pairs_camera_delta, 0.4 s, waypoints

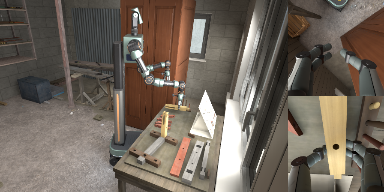R 354 110 1861, -2 92 39, 30 -37 88, 32, tips 0 -24 145, 12 25 146, -12 25 146. L 270 -167 2262, -3 91 40, -45 -37 81, 19, tips 0 18 146, 12 -18 147, -12 -17 147. Base. Camera 915, 3 -92 -40

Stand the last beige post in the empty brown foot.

R: position x=+1 y=-20 z=-9 rotation rx=+0.5 ry=+0.0 rz=+0.1 grip=-15 thumb thumb_x=+0 thumb_y=+30 thumb_z=-14 index index_x=+0 index_y=-25 index_z=-9 middle middle_x=+0 middle_y=-24 middle_z=-9 | L: position x=+0 y=+0 z=-1 rotation rx=-0.1 ry=-0.5 rz=+0.1 grip=-1 thumb thumb_x=+0 thumb_y=+0 thumb_z=-1 index index_x=+0 index_y=+0 index_z=+0 middle middle_x=+0 middle_y=+0 middle_z=+0 | base forward=+0 left=+0 turn_left=+0.0
